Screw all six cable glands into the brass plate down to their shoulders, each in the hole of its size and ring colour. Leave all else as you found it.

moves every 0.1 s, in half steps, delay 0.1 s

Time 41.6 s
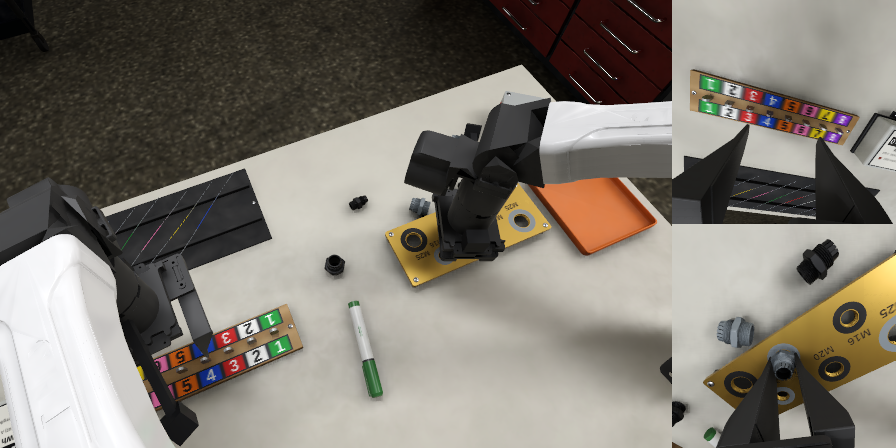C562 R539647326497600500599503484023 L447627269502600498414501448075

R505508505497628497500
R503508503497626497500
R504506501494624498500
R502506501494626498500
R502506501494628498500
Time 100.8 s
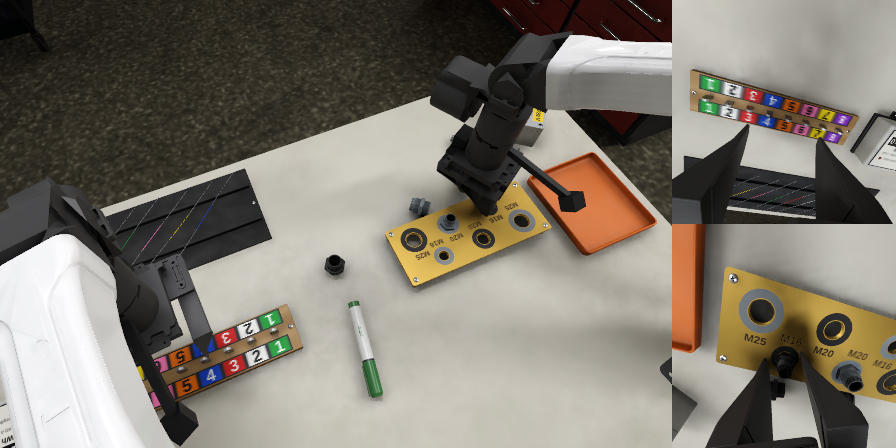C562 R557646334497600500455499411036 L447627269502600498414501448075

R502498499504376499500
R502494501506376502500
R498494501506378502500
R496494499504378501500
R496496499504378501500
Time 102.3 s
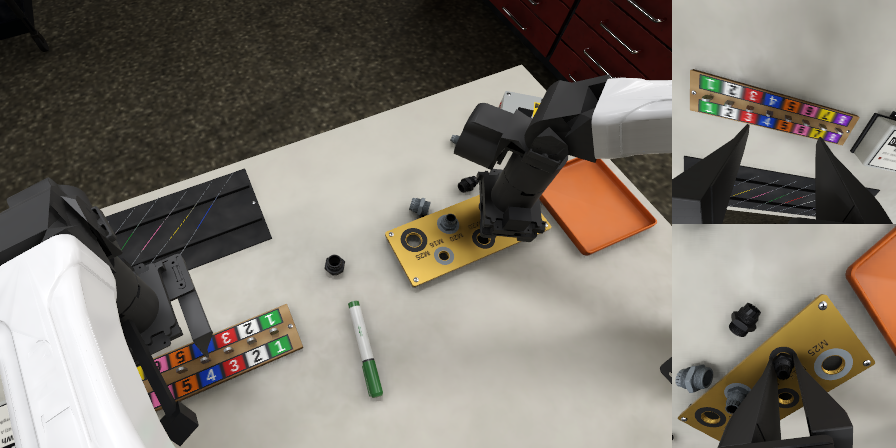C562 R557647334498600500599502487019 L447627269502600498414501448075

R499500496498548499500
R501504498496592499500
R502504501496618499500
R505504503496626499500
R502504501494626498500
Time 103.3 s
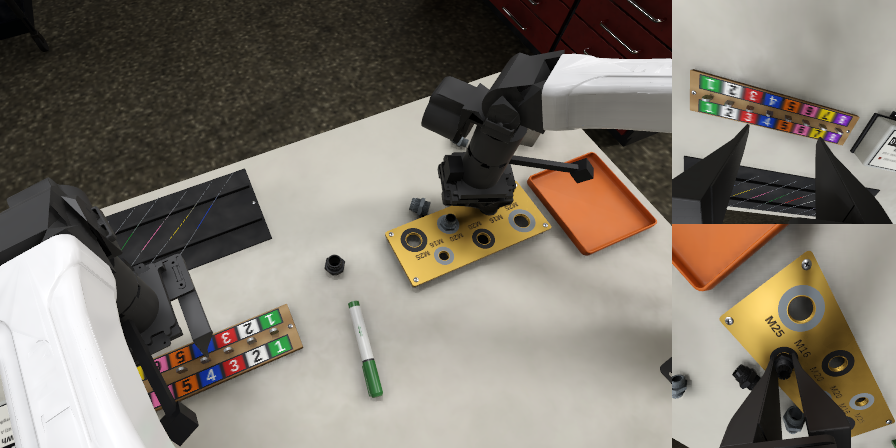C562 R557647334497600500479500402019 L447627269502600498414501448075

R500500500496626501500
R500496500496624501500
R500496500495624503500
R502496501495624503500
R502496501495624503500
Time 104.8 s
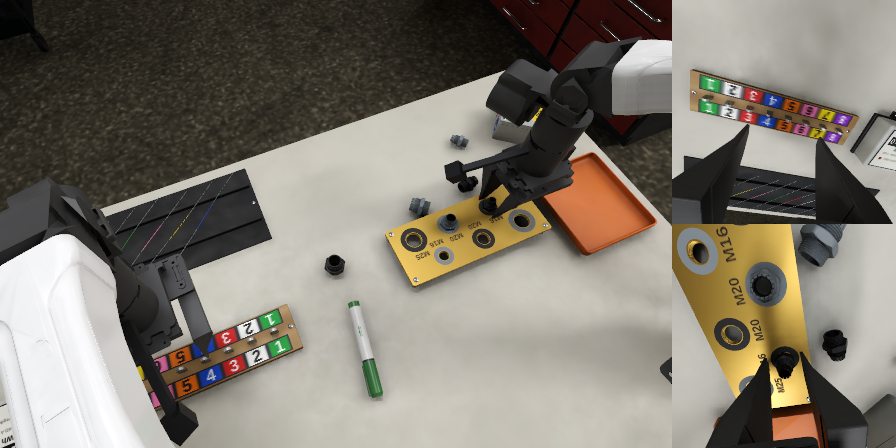C562 R557647334498600500462500592036 L447627269502600498414501448075

R501496502502494501500
R501496502502456501500
R499496502501412502500
R495496503501384502500
R496502499502378501500
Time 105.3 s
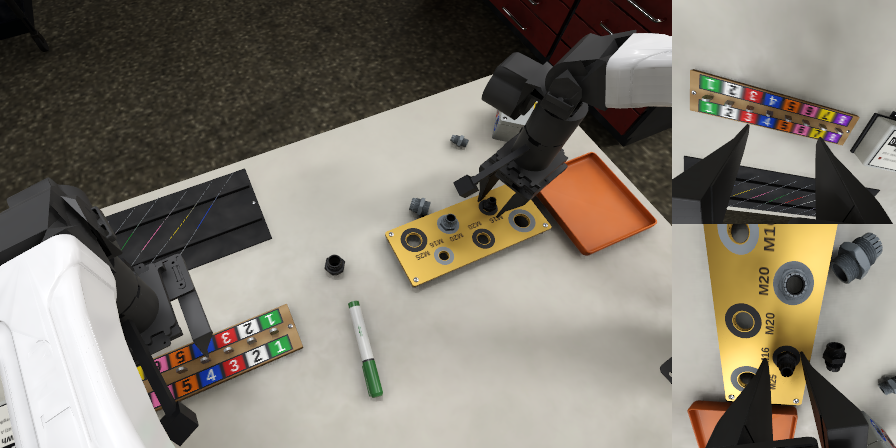C562 R557646334497600500423498563036 L447627269502600498414501448075

R500504500502374499500
R501506498502376499500
R498506499502376499500
R498506499502376499500
R499506502502376499500
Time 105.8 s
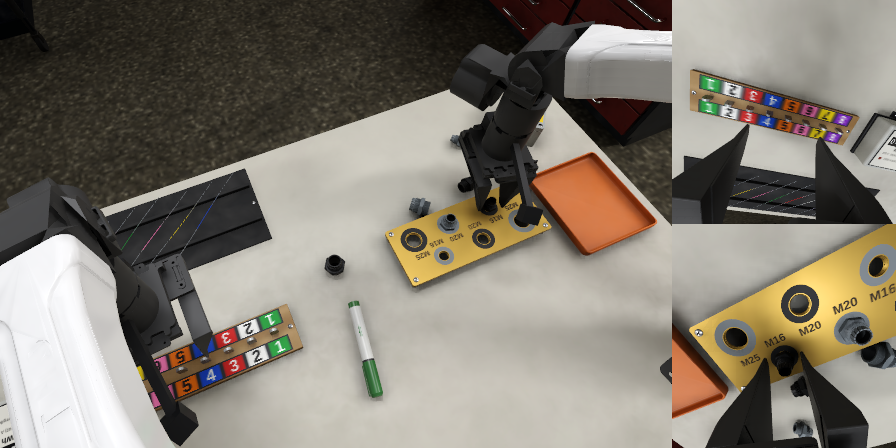C562 R557646334497600500407497464036 L447627269502600498414501448075

R500504500502376499500
R499502502504376499500
R499498502506376500500
R499498502506378500500
R502498499504378499500
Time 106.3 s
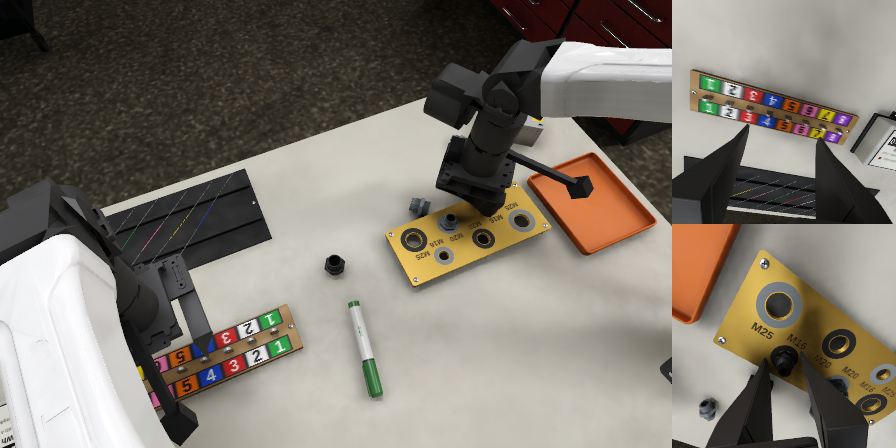C562 R557647334498600500485500401036 L447627269502600498414501448075

R501494498504380501500
R498494499505378503500
R496494499505376503500
R496496499504376501500
R498496501504380501500
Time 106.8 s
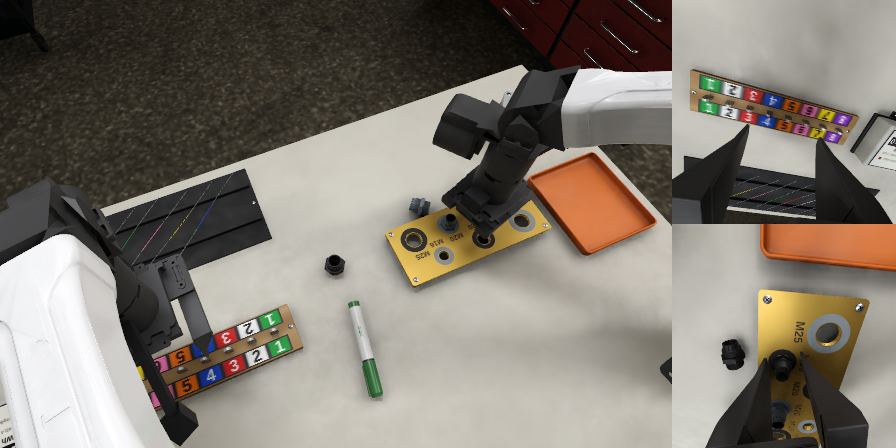C562 R557647334498600500571501430036 L447627269502600498414501448075

R499496502503386503500
R501496498501424502500
hold
hold
hold
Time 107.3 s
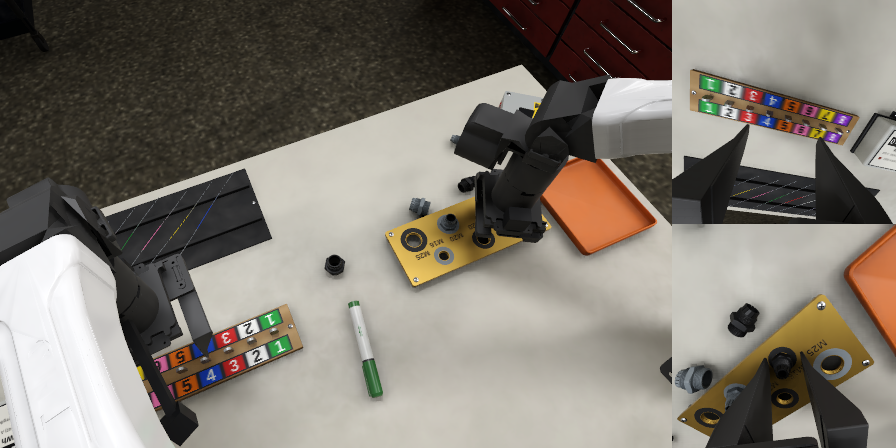C562 R557647334498600500599502486036 L447627269502600498414501448075

R500496500499500502464
R499496498
R498496499
R498498499499508502500
R497500497498546499500
R501504498497590497500
R502504501496618499500
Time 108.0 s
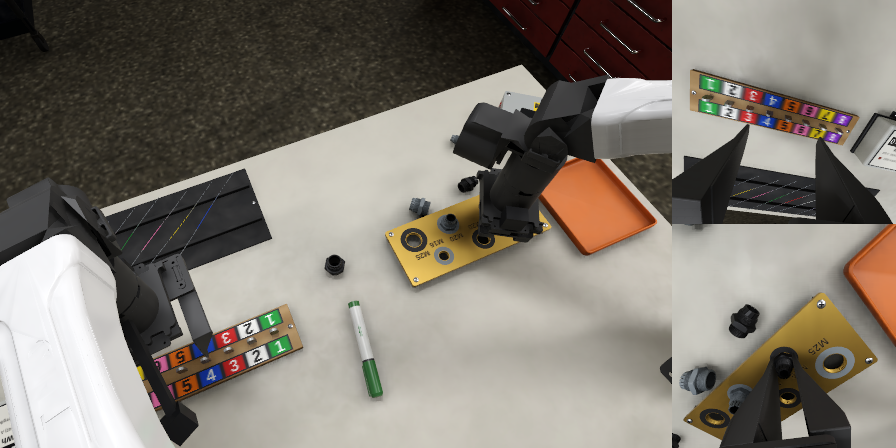C562 R556647334498600500595502468019 L447627269502600498414501448075

R503504503496626499500
R502504501496626499500
R502504499496626499500
R501504498496624501500
R500504500494626498500
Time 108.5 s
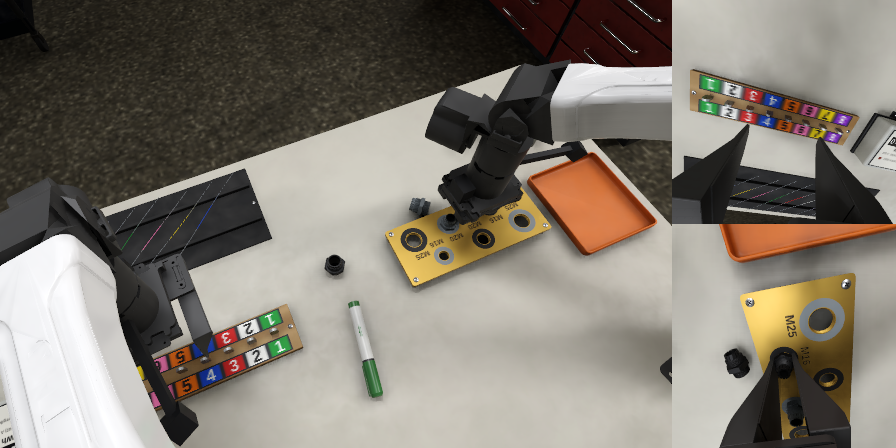C562 R557647334497600500520501402019 L447627269502600498414501448075

R500504500494626498500
R500504500494624498500
R500500500496624501500
R500496500495626503500
R500496500495624503500
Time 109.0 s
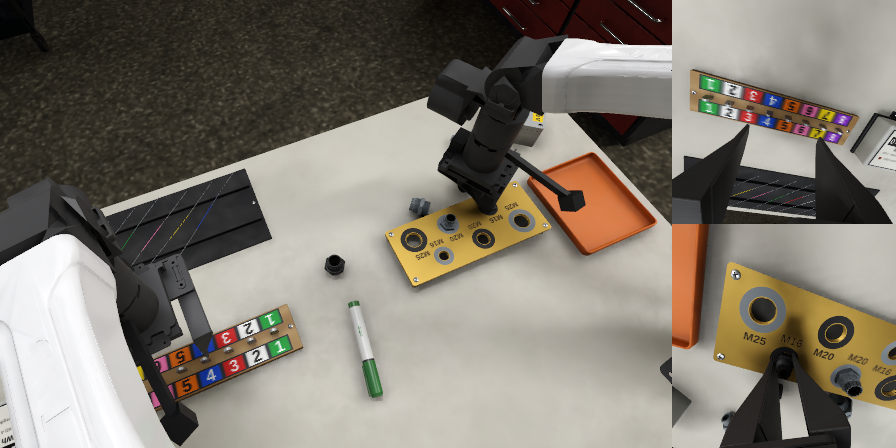C562 R557647334498600500425498434019 L447627269502600498414501448075

R502496501495626503500
R502496501495624503500
R502496501496624501500
R502498501496624501500
R502498501496624501500
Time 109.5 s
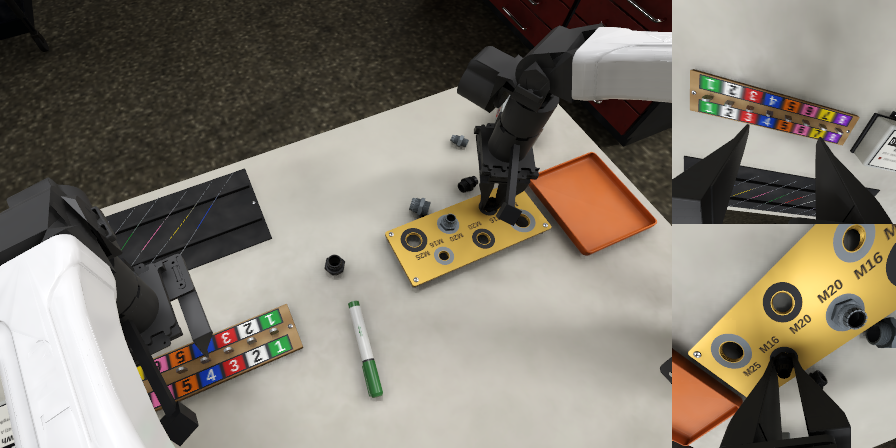C562 R557647334497600500402497522019 L447627269502600498414501448075

R501498498495624503500
R499498496496614501500
R501498498498576501500
R504496501500534500517
R504496501
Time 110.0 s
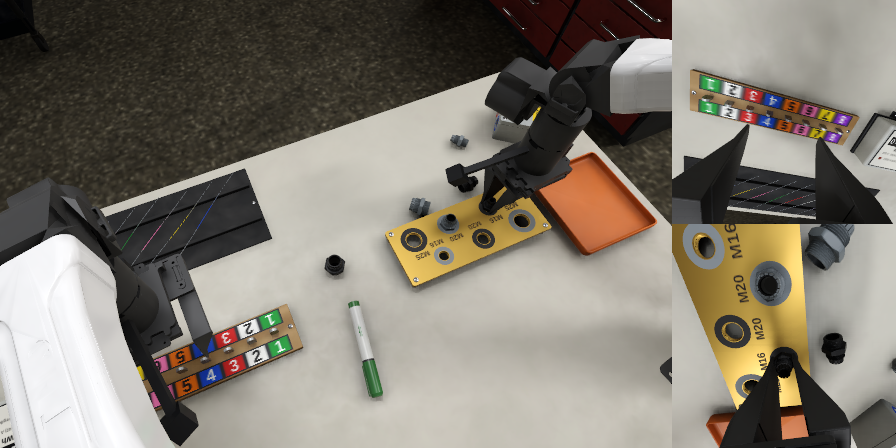C562 R556647334497600500461499592023 L447627269502600498414501448075

hold
hold
R502498499500494500500
R504498499500454500500
R504496501500410500500
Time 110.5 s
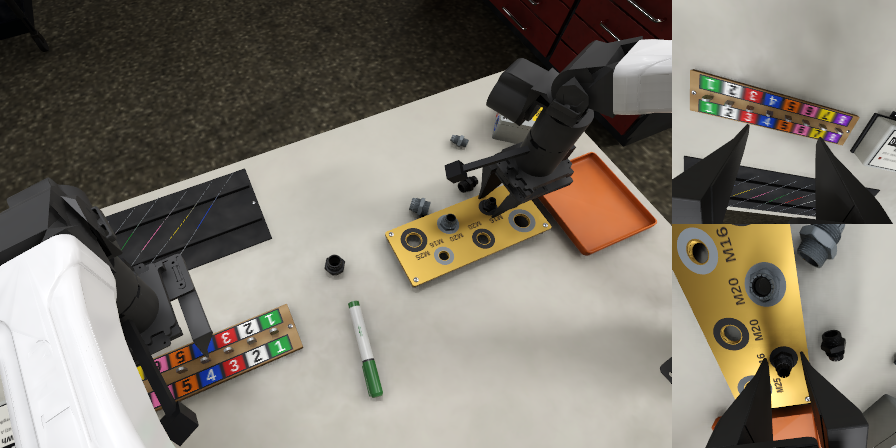C562 R557647334497600500452499588036 L447627269502600498414501448075

R498498501502386501500
R494502498502378501500
R499506498502378499500
R501506498502376499500
R499506498502376499500
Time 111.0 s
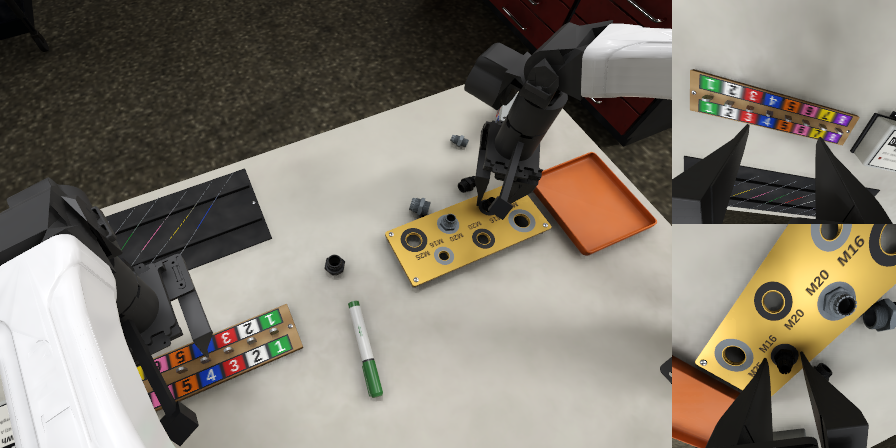C562 R557646334497600500400497505036 L447627269502600498414501448075

R498506499502378499500
R498506499502378499500
R500504500502378499500
R499502502504376499500
R499498502506376500500
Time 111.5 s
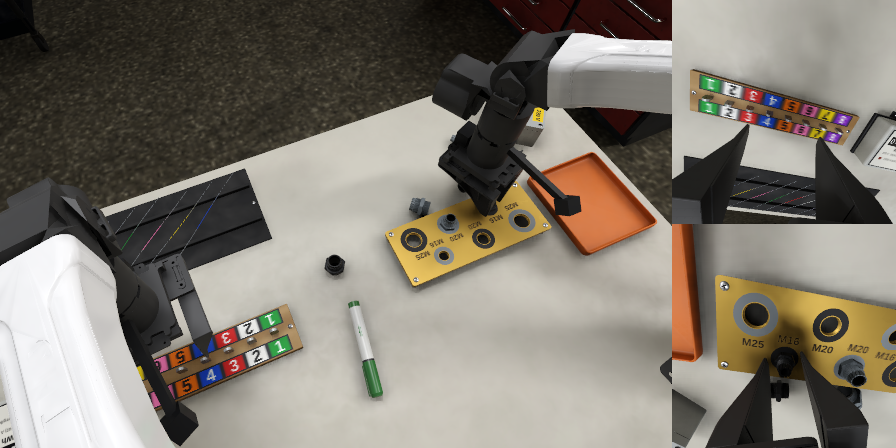C562 R557646334497600500446498416036 L447627269502600498414501448075

R499498502506378500500
R501498498504378499500
R500494500504376501500
R500494500504376499500
R501494498504376499500
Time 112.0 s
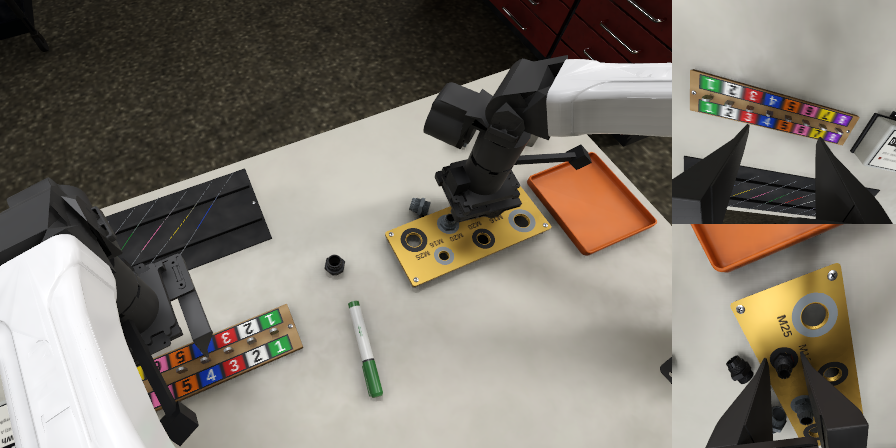C562 R557647334498600500546501411036 L447627269502600498414501448075

R499496498504378501500
R500496500504378501500
R501494502503386503500
R502496501501424502500
hold
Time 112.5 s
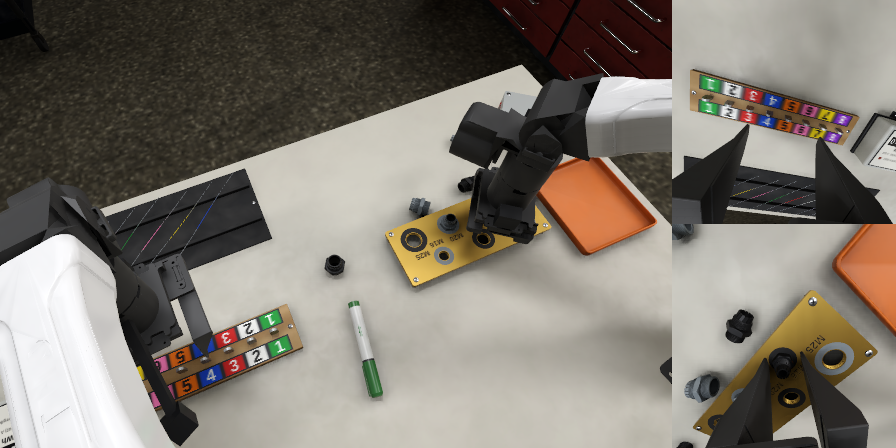C562 R557647334498600500599502484036 L447627269502600498414501448075

hold
hold
R500496500499500502464
R499496498
R499496498
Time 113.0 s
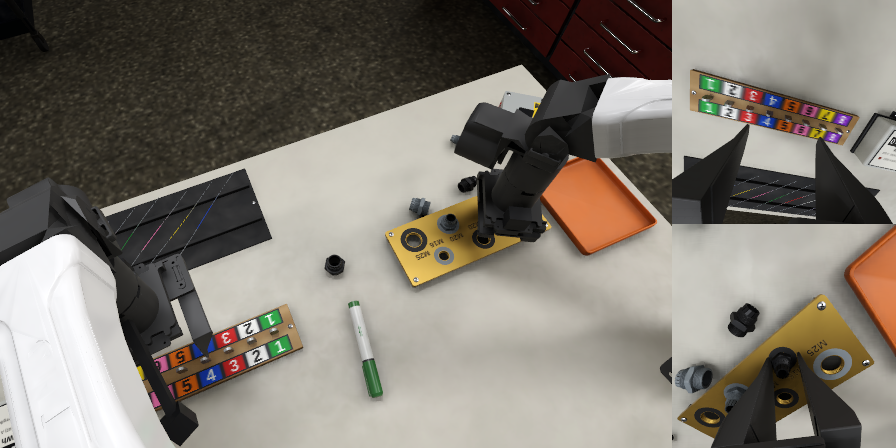C562 R557647334498600500599502486019 L447627269502600498414501448075

R502498499500508500500
R501500498499546498500
R501504498499590498500
R504504501497618497500
R505504503496626499500
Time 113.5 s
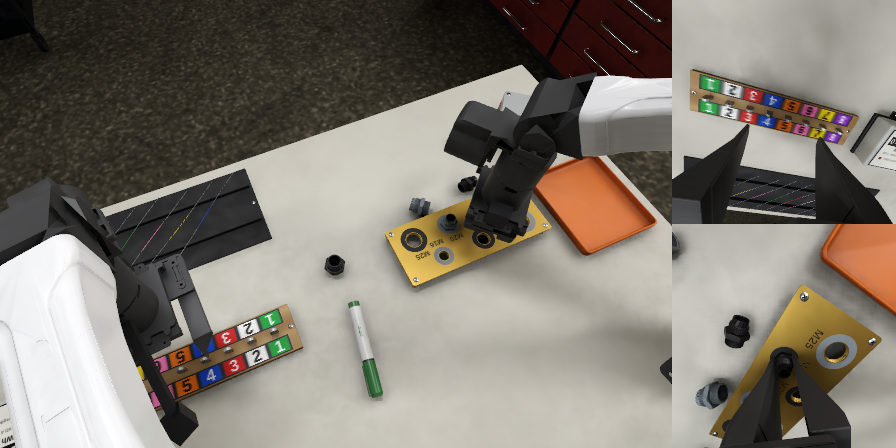C562 R557647334498600500580502441019 L447627269502600498414501448075

R502504501496624499500
R502504501496626499500
R500504500496626499500
R500504500494626498500
R500504500494626500500
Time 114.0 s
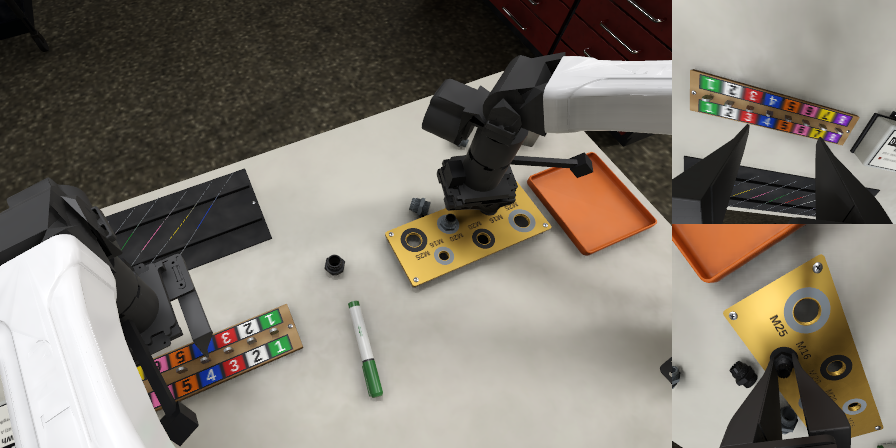C562 R557647334498600500490500401019 L447627269502600498414501448075

R500502500496626501500
R500500500496626501500
R500498500496624501500
R500496500495624503500
R502496501495624503500
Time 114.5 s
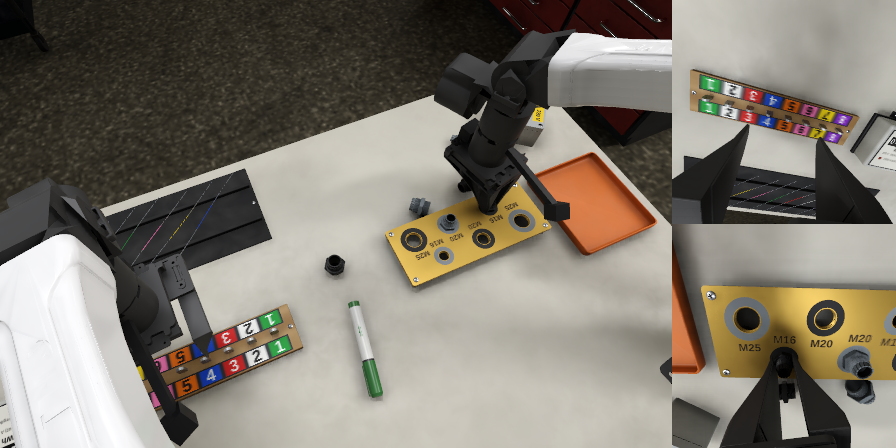C562 R557647334497600501409498459019 L447627269502600498414501448075

R502498501495626503500
R502498501495626503500
R502498501495626503500
R502498501496624501500
R501498498496624501500
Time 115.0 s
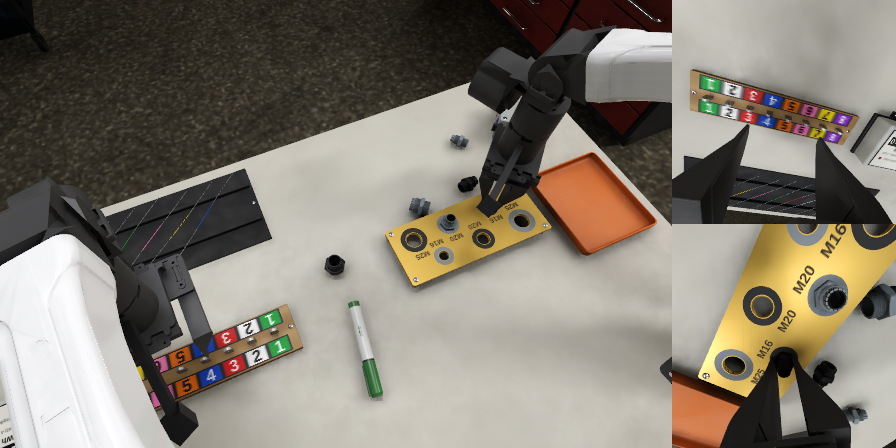C562 R557647334497600501420497560019 L447627269502600498414501448075

R499498496496614501500
R501498498498574501500
R504498501498534499517
R504498501
hold
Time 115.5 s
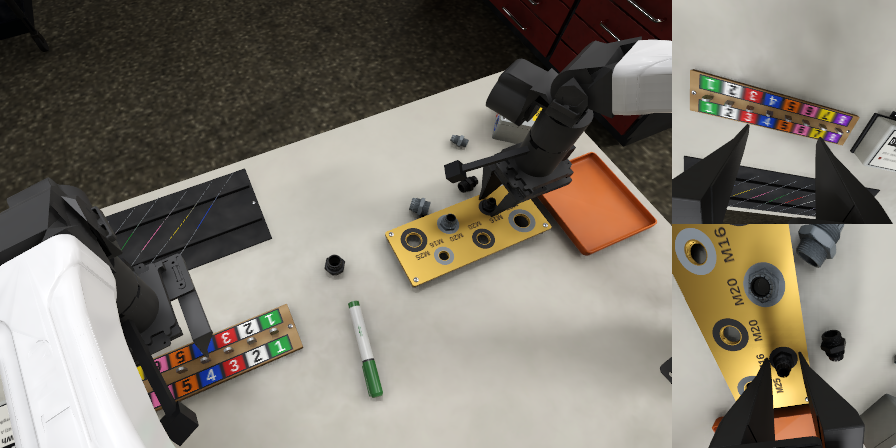C562 R557647335498600500462499593036 L447627269502600498414501448075

hold
R502496499500494500500
R502496501500454500500
R499496502502410501500
R495498503501384502500
R497502497502376501500
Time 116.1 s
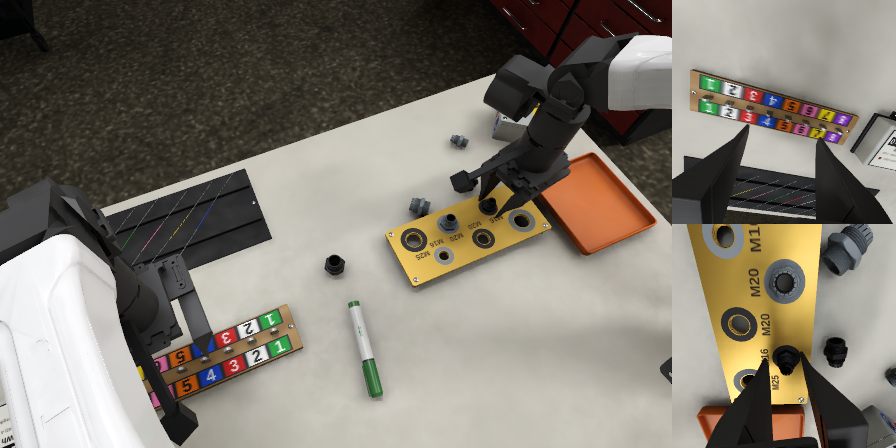C562 R557646334498600500429498571036 L447627269502600498414501448075

R501504498502376499500
R502506499502378499500
R500506500502378499500
R498506499502378499500
R498504499502378499500
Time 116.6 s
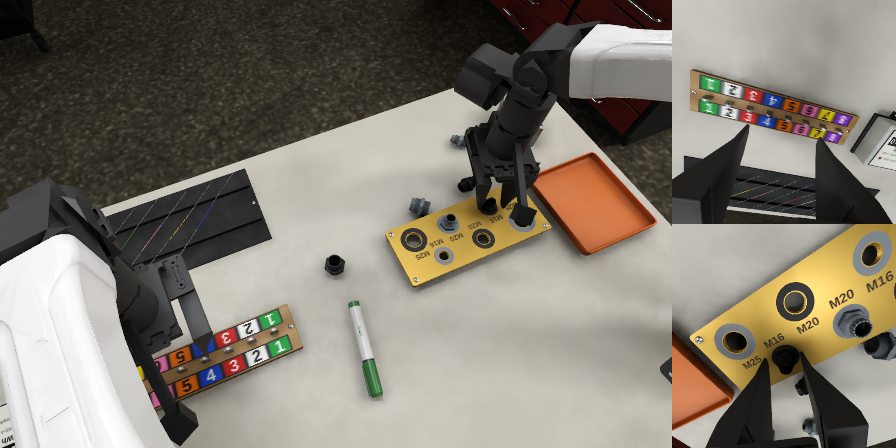C562 R557646334497600500404497474036 L447627269502600498415501448075

R500504500502378499500
R499500502504378499500
R499498502506378500500
R498498501506376500500
R500496500504376499500
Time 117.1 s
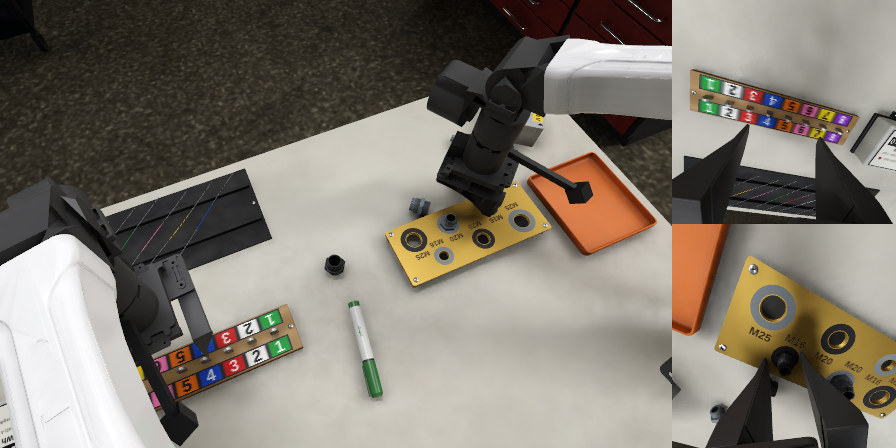C562 R557646334497600500464499407036 L447627269502600498414501448075

R500492500504378501500
R498494499506376502500
R496494499506374502500
R496494499504376501500
R499496502504378501500
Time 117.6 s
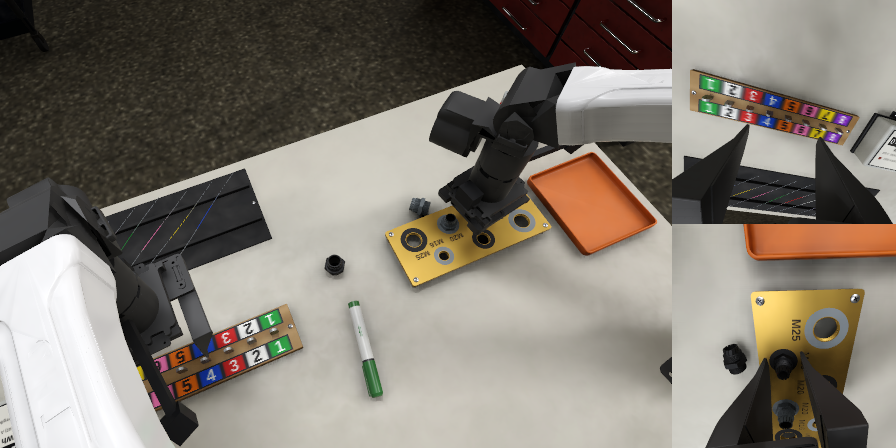C562 R557647334498600500571501430036 L447627269502600498414501448075

R501496502503386503500
R501494498501424502500
hold
hold
R504496501
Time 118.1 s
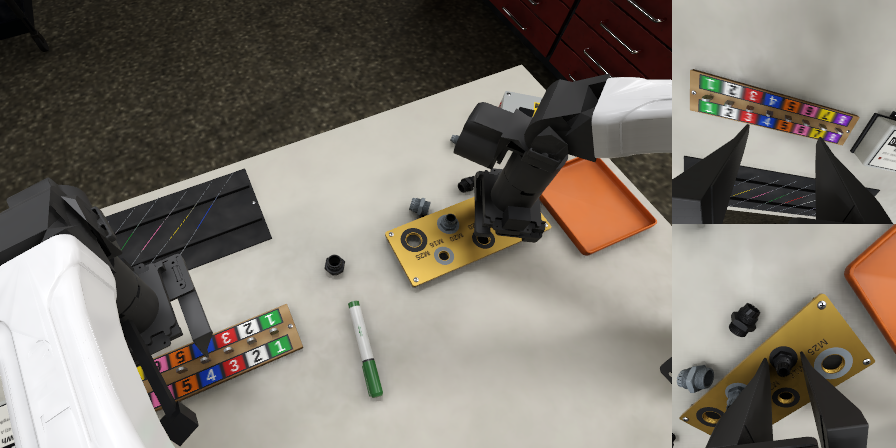C562 R557647334498600500599502486036 L447627269502600498414501448075

R504496501499500502464
R500498500
R499498498
R501498498500500500500
R502498499500508500500
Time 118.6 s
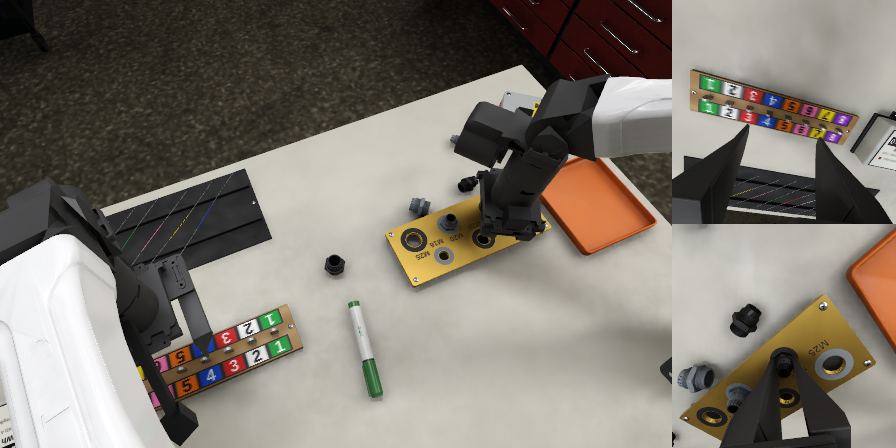C562 R557647334498600500599502486019 L447627269502600498414501448075

R501502498498546499500
R501504496497590497500
R502506499497620497500
R506504502496624499500
R502504501496624499500
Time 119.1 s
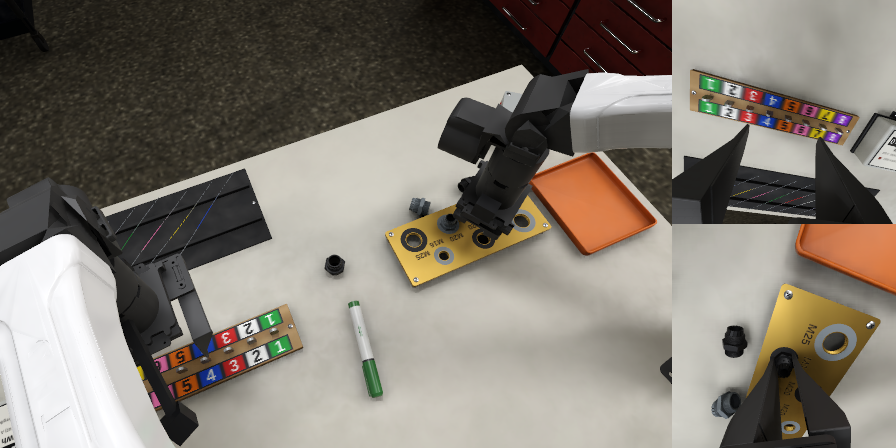C562 R557647334497600500566502425019 L447627269502600498414501448075

R501504498494624498500
R501504498494624498500
R500504500494624500500
R500504500496624499500
R500502500496624499500
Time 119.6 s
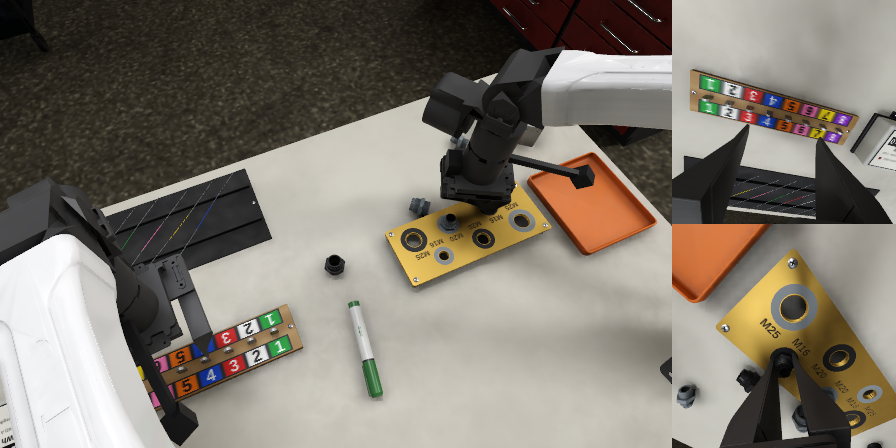C562 R557647334497600500478499402019 L447627269502600498414501448075

R500500500496626501500
R498496499495624503500
R500496500495622503500
R502496501495626503500
R501496502495624503500
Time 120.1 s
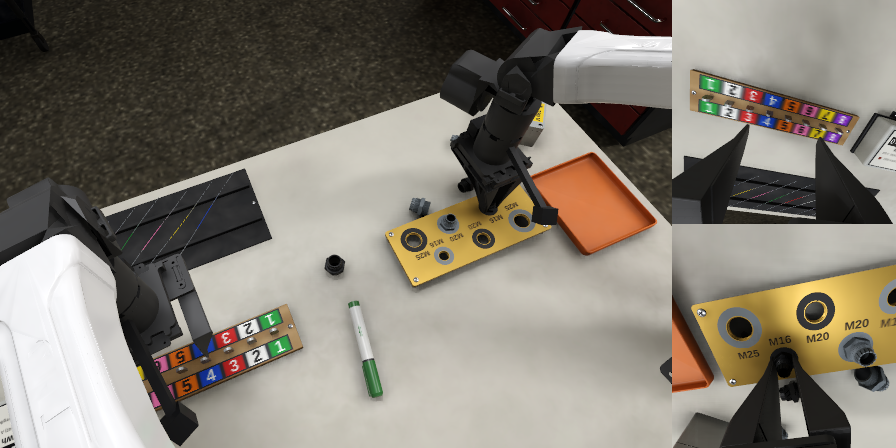C562 R557647334497600500405497469019 L447627269502600498414501448075

R501496502496626501500
R501496502496626501500
R501498502496626501500
R500498500497622503500
R499498496498616501500
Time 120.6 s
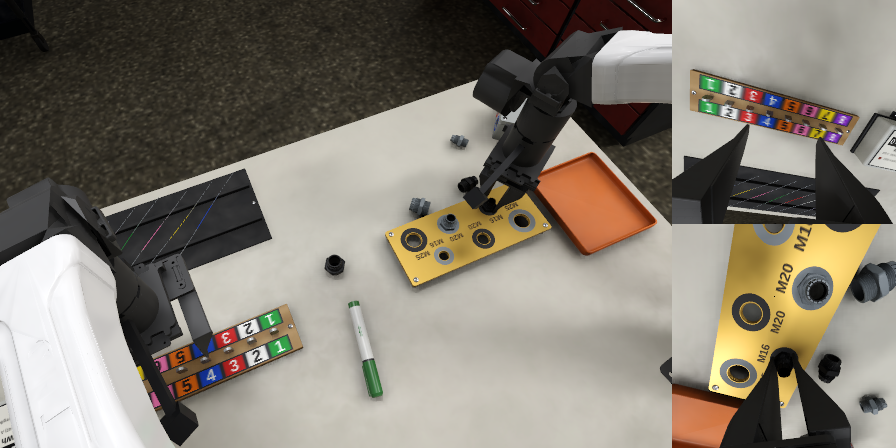C562 R557647334497600500434498575019 L447627269502600498415501448075

R501498498498576501500
R506498502498536499517
R504496501
hold
hold
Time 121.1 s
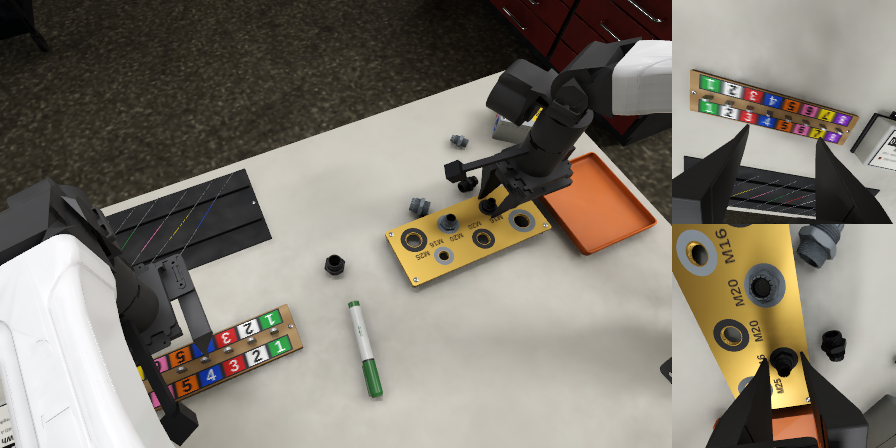C562 R557647334497600500462499592036 L447627269502600498414501448075

R502496501500496500500
R504496501500464500500
R501496502502426501500
R497498503502402501500
R496502499502396501500
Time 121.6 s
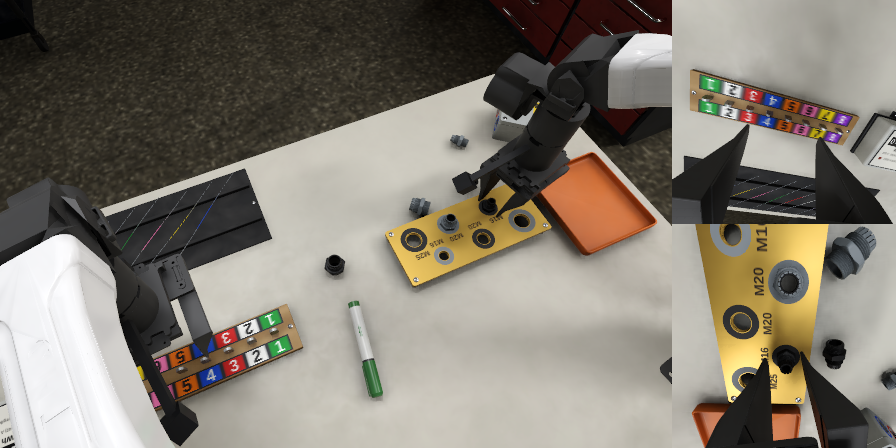C562 R557646334497600500434498575036 L447627269502600498414501448075

R499506498501396498500
R501506498501404498500
R499504498500434500500
hold
hold
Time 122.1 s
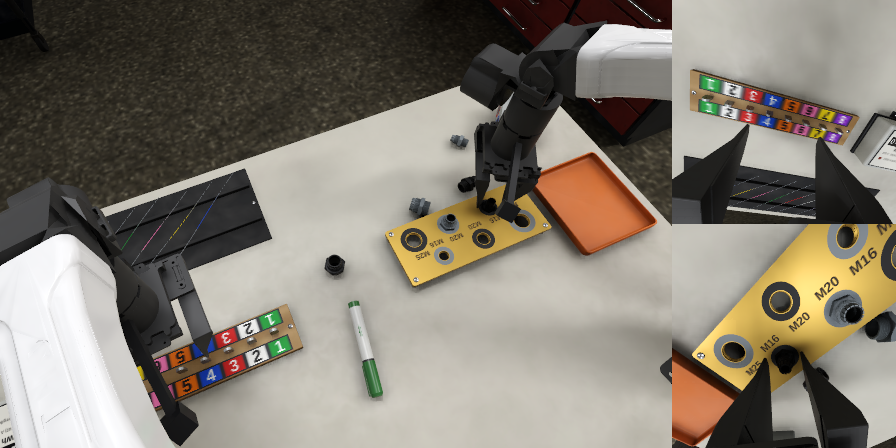C562 R557646334497600500401497513036 L447627269502600498414501448075

R496504499
R496504499500498500464
R498502501500500500500
R501500502
R504500501501500498500
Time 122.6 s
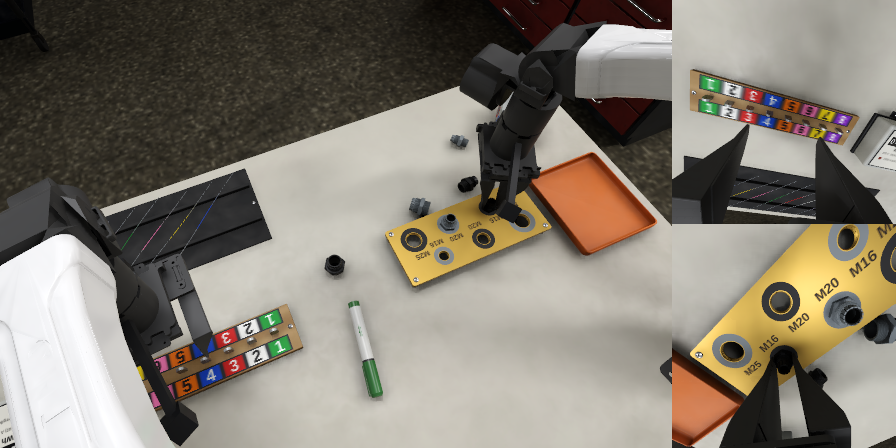C562 R557646334497600500401497514019 L447627269502600498414501448075

R502500501501508498500
R503500503501546498500
R503500503500586500500
R505500503500594500500
R505500503498576499500
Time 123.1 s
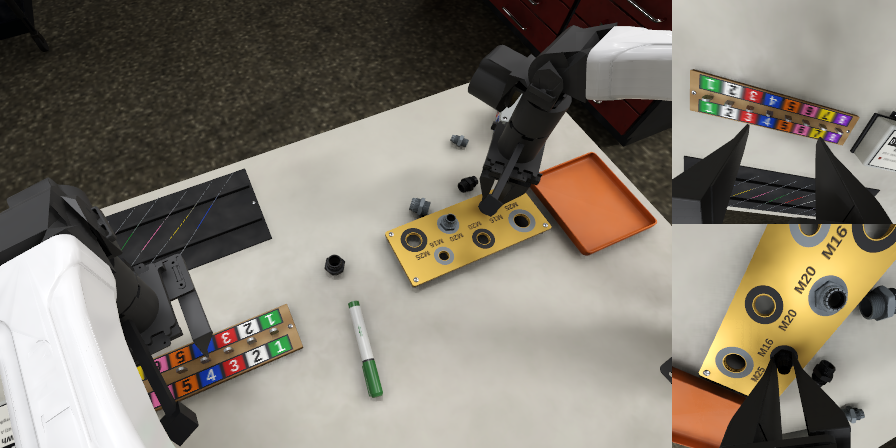C562 R557646335497600501415497553019 L447627269502600498415501448075

R505500503498548499500
R505500503498534499500
hold
hold
R502500501497504497516
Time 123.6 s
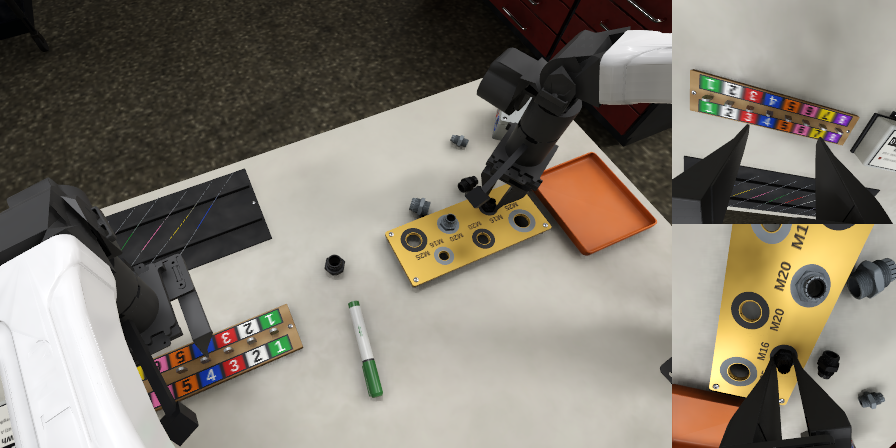C562 R557646335496600502421496561020 L447627269502600498414501448075

R501498498497486497500
R498498499496484499500
R498502501498494499500
hold
R499504502
hold
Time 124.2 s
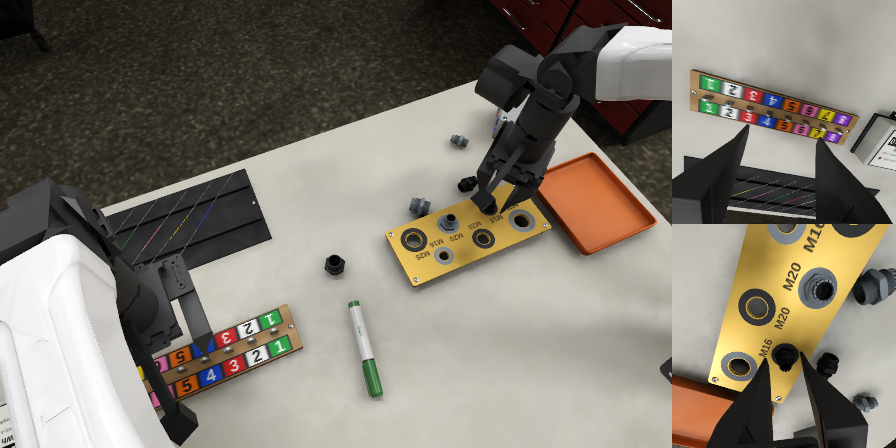C562 R557646334497600501416497554036 L447627269502600498414501448075

hold
R498474501499494504500
R499450504498484508500
R496448507494460513500
R495462511493440519503
R492476514494428523500
R493490512493426525500
